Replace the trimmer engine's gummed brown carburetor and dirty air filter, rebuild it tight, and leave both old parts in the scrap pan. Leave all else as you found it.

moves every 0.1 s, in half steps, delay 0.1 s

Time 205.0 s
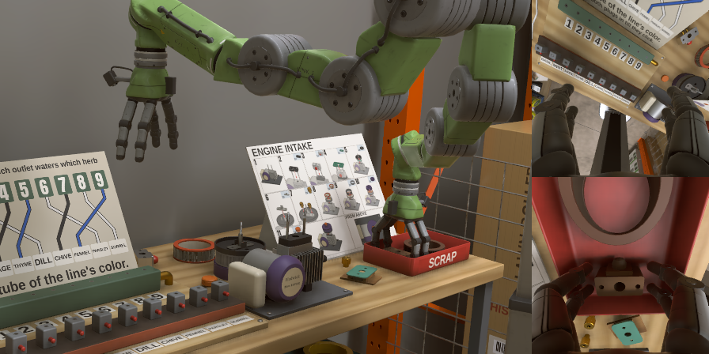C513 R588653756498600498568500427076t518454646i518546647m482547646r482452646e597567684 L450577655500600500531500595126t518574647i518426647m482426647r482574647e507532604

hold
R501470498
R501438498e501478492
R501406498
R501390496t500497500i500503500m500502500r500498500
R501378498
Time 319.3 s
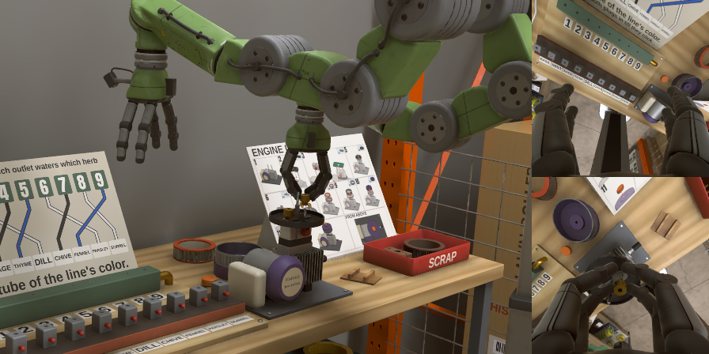C513 R527607707499600500600501507007t518488645i518511645m482515647r482483647e587561661 L450578655500600500531500595126t518574647i518426647m482426647r482574647e507532605

Rt500509496i500487494m500481492r500519492
Rt500510496i500486494m500480491r500520492
Rt500506497i500491495
R503506497t500499501i500502501m500490496r500510497
R504514499t500494502i500508503m500496498r500504499
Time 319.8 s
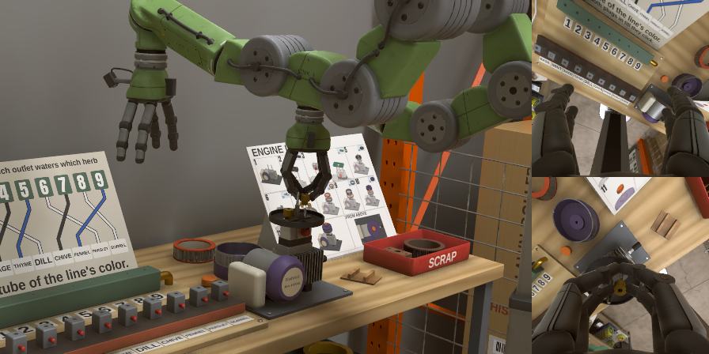C513 R527607707499600500600501507000t518493643i518505642m482514646r482484646e587561661 L450578655500600500531500595126t518574647i518426647m482426647r482574647e507532605

R504518499
R503516499t500498500i500502500m500493497r500508497
R503514499t500506498i500492497m500485494r500515494
R501512496t500510496i500486494m500480491r500520491
hold
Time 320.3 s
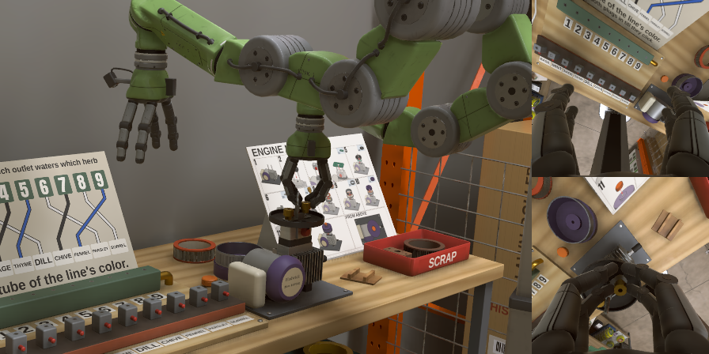C513 R528611707500600500600500507000t518491644i518507643m482515646r482484646e588563660 L450578655500600500531500595126t518574647i518426647m482426647r482574647e507532605

Rt500502499i500496498m500485494r500515494
Rt500495502i500507503m500495499r500505499
Rt500494502i500508503m500496499r500504499
R503498497500508500500t500496502
R508500496500548500500t500503499i500496498m500488495r500511496
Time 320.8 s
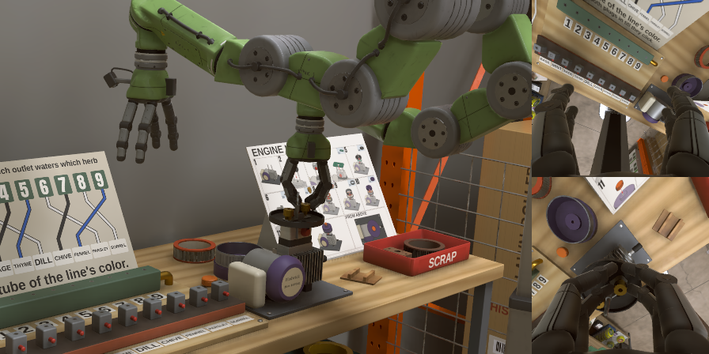C513 R527612707499600500600501507007t518488645i518510645m482515647r482484647e588563660 L450578655500600500531500595126t518574647i518426647m482426647r482574647e507532605

R515498495500592500500t500509496i500487494m500481492r500518492e506508496
R518498492500620500500t500509495i500486493m500480491r500519491
R517498487500626500500t500506497i500491496r500519492
R514498484500626500500t500499501i500502501m500490496r500510497
R511498481500626500500t500495502i500507503m500495498r500504499
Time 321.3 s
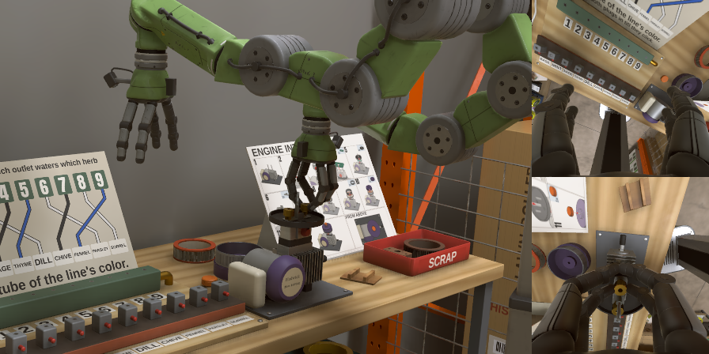C513 R531612705499600500570501428000t518493643i518505642m482515646r482485646e590566659 L450578655500600500531500595126t518574647i518426647m482426647r482574647e507532605

R508498479500626500500t500494502i500508503m500497499r500503499
R503498480498618499500t500492502i500510503m500501500r500499500
R500498487498576499500t500492502i500509502m500504500r500498500
R501500496499522497500i500507502m500504500r500498500
R502500505501456498500m500503500r500498500
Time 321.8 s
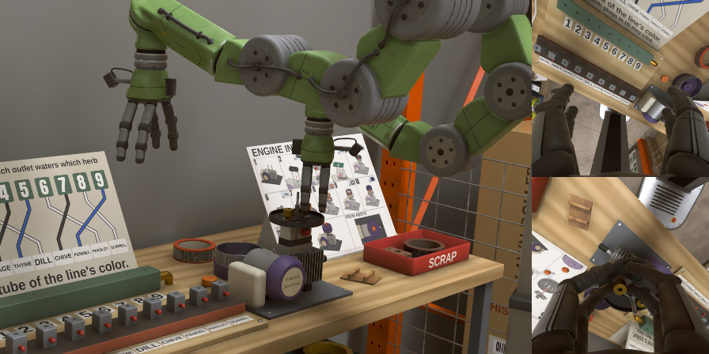C513 R532612702500600500488500401018t518483646i518516646m482518647r482482647e592571657 L450578655500600500531500595126t518574647i518426647m482426647r482574647e507532605

R500498513500406500500
R496498516500380500500i500501500
R495498515500374500500
R489498513500374500500
R486498510499374502500t500503500i500497500m500497500r500503500
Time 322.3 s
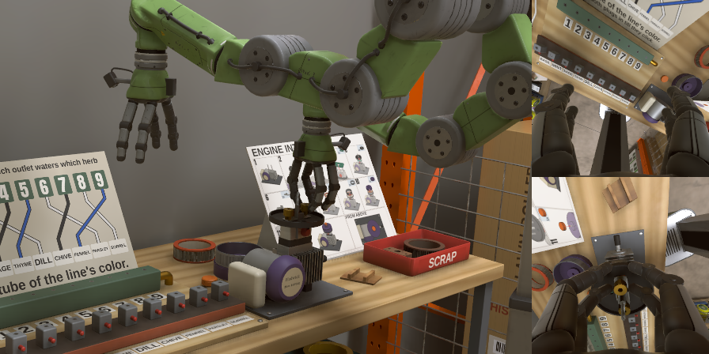C513 R531612705500600500568500427023t518481647i518519647m482520647r482480647e590567659 L450578655500600500531500595126t518574647i518426647m482426647r482574647e507532605

R483498505501374503500t500505500i500495500m500495500r500506500
R486498503501382503500t500505500i500495500m500495500
R491498501502424501500t500501500i500499500m500499500r500502500
R499498497500476500500t500503498i500495497m500494497r500506497
R508498495500544500500t500507496i500489495m500487494r500513494
